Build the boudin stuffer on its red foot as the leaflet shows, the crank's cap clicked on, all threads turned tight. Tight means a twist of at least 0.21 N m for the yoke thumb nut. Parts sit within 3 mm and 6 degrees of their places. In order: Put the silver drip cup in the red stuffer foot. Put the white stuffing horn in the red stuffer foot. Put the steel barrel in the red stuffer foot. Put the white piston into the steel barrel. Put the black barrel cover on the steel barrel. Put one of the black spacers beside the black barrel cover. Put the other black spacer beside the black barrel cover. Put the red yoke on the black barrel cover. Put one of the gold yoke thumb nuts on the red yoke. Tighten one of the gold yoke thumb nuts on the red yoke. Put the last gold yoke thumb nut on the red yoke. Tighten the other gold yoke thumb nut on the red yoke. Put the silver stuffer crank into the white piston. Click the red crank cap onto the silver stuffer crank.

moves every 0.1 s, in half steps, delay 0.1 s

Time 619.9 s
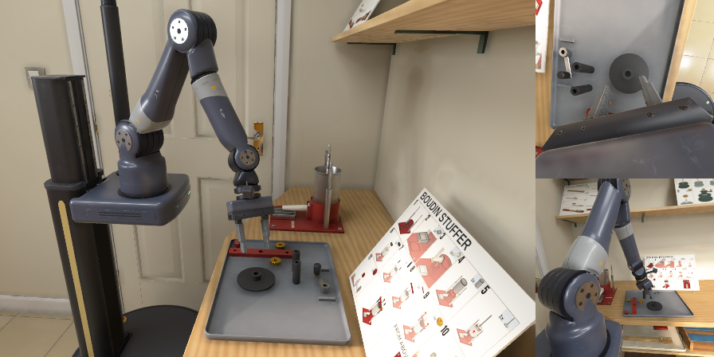C519 R500618443515591461407500463051e458487484

R503518495
hold
hold
hold
hold
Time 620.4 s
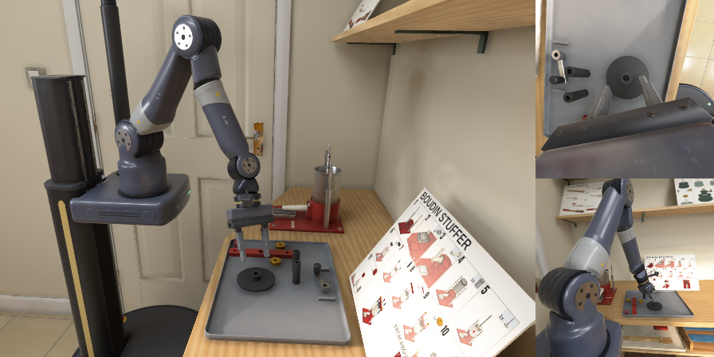C519 R500621442515591461407499464051e461490481

hold
R501500502
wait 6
R498510494
R497524488
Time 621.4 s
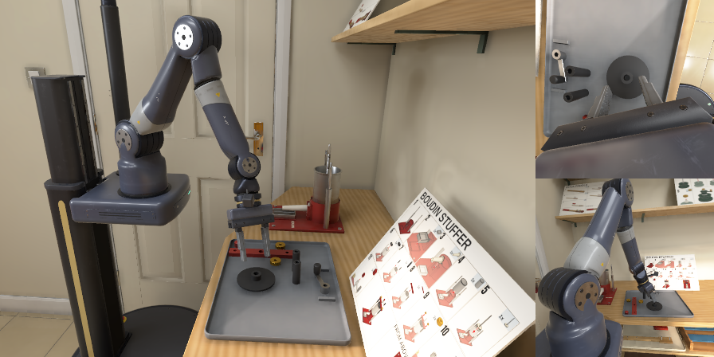C519 R501621442515591461407499463051e462490481

R500536484
R503542481
R504534482
R501520489
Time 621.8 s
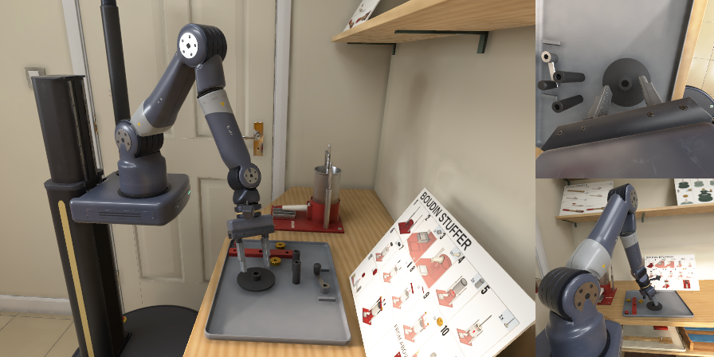C519 R501627439515591460407499463051e466496477

R501510496
hold
hold
R498498501500500500460
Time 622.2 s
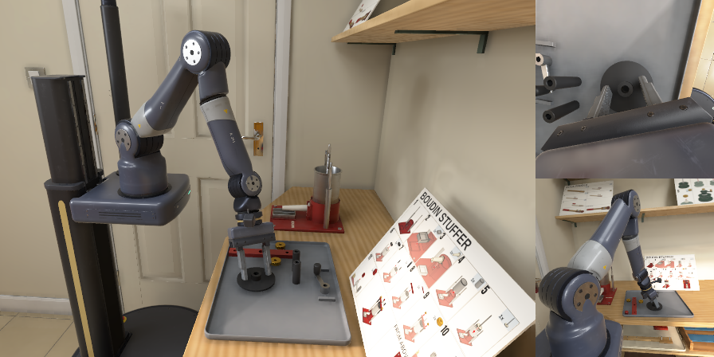C519 R501632437515591460407499463051e468499475

R498498501500500500460
R498498501500500500460
R498500501500500500460
hold
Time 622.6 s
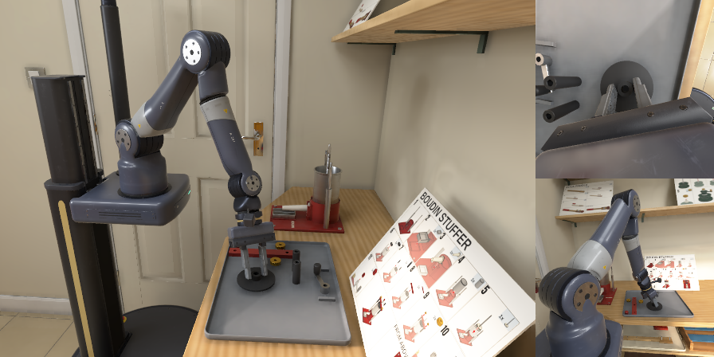C519 R501631437515591460407499463027e468498475

hold
hold
hold
R501484502
R504466507500498500500
